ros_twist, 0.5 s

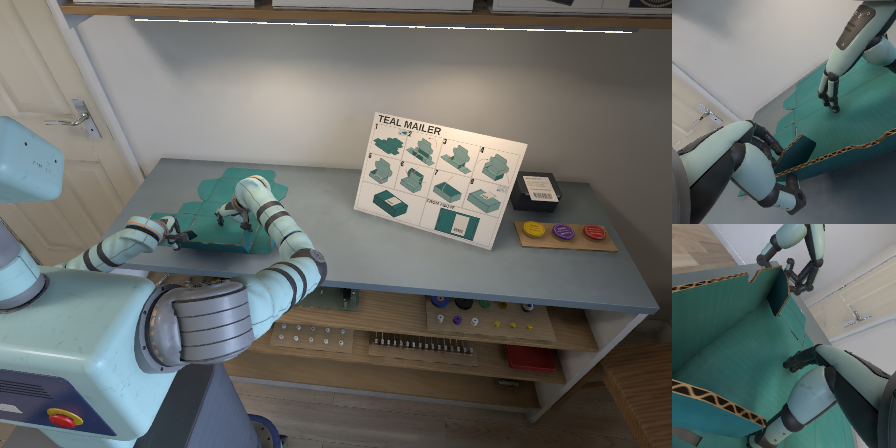R 546 -38 13, 18 -1 -98, 17 98 2, 81, tips 13 -10 102, 17 85 105, 3 90 105. L 450 87 43, 21 -4 -98, -91 -38 -18, 18, tips 14 -18 91, 14 -60 92, 5 -37 63. Base. Camera -208 -455 820, 70 10 -71, 13 -99 -1

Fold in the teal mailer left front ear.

right_twist: {linear: {x: 0.000, y: 0.000, z: 0.000}, angular: {x: 0.00, y: 0.00, z: 0.00}}
right_gripper: {position: 0.070}
right_thumb: {thumb_x: 0.000, thumb_y: 0.000, thumb_z: 0.000}
right_index: {index_x: 0.001, index_y: -0.002, index_z: 0.000}
right_middle: {middle_x: 0.000, middle_y: 0.000, middle_z: 0.000}
left_twist: {linear: {x: 0.008, y: -0.023, z: 0.000}, angular: {x: 0.06, y: 0.30, z: -0.37}}
left_gripper: {position: 0.003}
left_thumb: {thumb_x: 0.000, thumb_y: -0.011, thumb_z: -0.006}
left_index: {index_x: 0.005, index_y: 0.017, index_z: -0.011}
left_middle: {middle_x: 0.000, middle_y: -0.001, middle_z: -0.006}
cmd_vel: {linear: {x: 0.000, y: 0.000}, angular: {z: 0.000}}
